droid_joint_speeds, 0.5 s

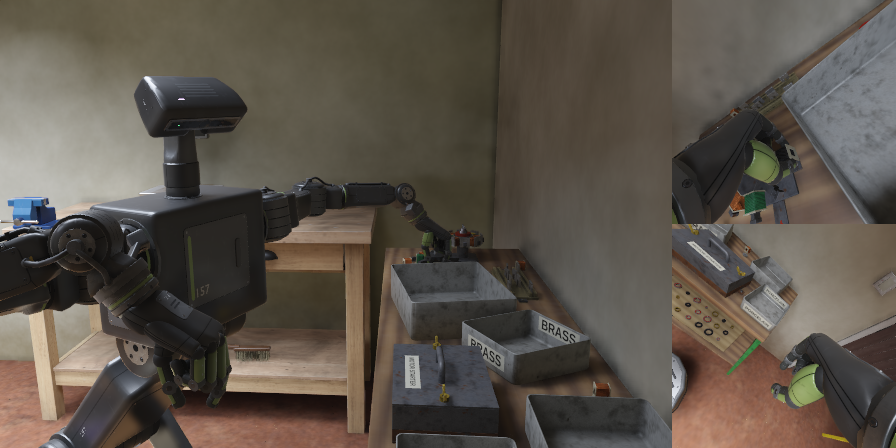R joints 91 95 -68 132 101 -71 10, 338 -309 215, -1 0 -100, 87 50 -1, 13, tips 15 27 124, 15 67 126, 7 43 74, -10 40 66, -21 39 60. L joints 97 111 -99 57 110 -55 -31, 203 800 83, 2 -4 -100, -87 -49 0, 10, tips 15 -29 124, 15 -62 125, 7 -45 63, -10 -42 56, -22 -42 51. Torso joints 373. Base. Camera 821 -770 562, -51 83 -21, 85 52 -2

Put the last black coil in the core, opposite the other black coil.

[0.00, 0.00, 0.00, 0.00, 0.00, 0.00, 0.00, 0.86, 0.000, 0.000, 0.000, 0.000, 0.000, 0.000, 0.000, 0.000, 0.000, 0.000, 0.000, 0.000, 0.000, 0.000, 0.000, -0.01, -0.01, 0.00, -0.02, -0.04, 0.04, -0.08, 1.00, 0.000, 0.000, 0.000, 0.000, 0.000, 0.000, 0.000, 0.000, 0.000, 0.000, 0.000, 0.000, 0.000, 0.000, 0.000, 0.000, 0.000, 0.000, 0.000]
